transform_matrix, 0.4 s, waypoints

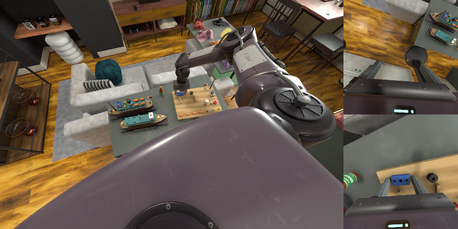R 514 -359 32, 0 0 -100, -47 -88 0, 60. L 348 383 499, 0 0 -100, 0 -100 0, 110. Base. Head -31 65. Camera 108 -32 747, 36 -22 -90, -52 -85 0
right matrix: 0.881 -0.473 0.000 0.514 -0.473 -0.881 0.000 -0.359 0.000 0.000 -1.000 0.032; gripper: 0.060
left matrix: 1.000 0.000 -0.002 0.348 0.000 -1.000 -0.001 0.383 -0.002 0.001 -1.000 0.499; gripper: 0.110
base: 0.000 0.000 0.000
head: -0.548 1.127

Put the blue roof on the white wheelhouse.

right matrix: 0.881 -0.473 -0.003 0.514 -0.473 -0.881 0.000 -0.359 -0.002 0.001 -1.000 0.032; gripper: 0.020
left matrix: 1.000 0.000 -0.001 0.348 0.000 -1.000 -0.001 0.383 -0.001 0.001 -1.000 0.499
